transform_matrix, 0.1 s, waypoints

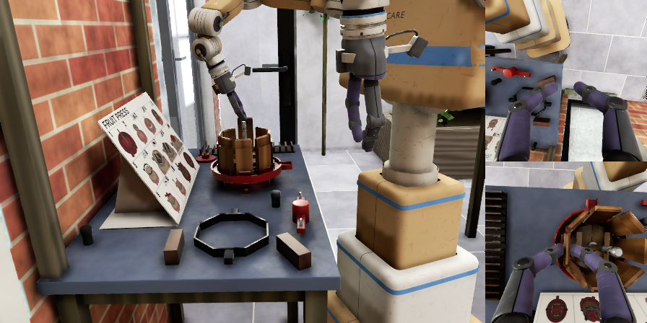R 301 -378 179, -38 13 -91, 35 94 -1, 3, tips 0 -9 145, 0 11 146. L 310 246 275, -9 -6 -99, 23 97 -8, 22, tips 0 19 146, 0 -19 146. Base. Camera 650 739 441, -27 -91 -32, -95 31 -5
right matrix: -0.855 0.350 -0.383 0.301 0.323 0.937 0.134 -0.378 0.406 -0.009 -0.914 0.179; gripper: 0.003; thumb: 0.000 -0.009 0.145; index: 0.000 0.011 0.146
left matrix: -0.968 0.233 -0.092 0.310 0.239 0.969 -0.061 0.246 0.075 -0.081 -0.994 0.275; gripper: 0.022; thumb: 0.000 0.019 0.146; index: 0.000 -0.019 0.146
base: 0.000 0.000 0.000

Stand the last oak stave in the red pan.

right matrix: -0.855 0.351 -0.382 0.301 0.322 0.936 0.139 -0.378 0.406 -0.004 -0.914 0.178; gripper: 0.000; thumb: 0.000 0.005 0.139; index: 0.000 -0.010 0.136
left gripper: 0.023; index: 0.000 -0.020 0.146
base: 0.000 0.000 0.001
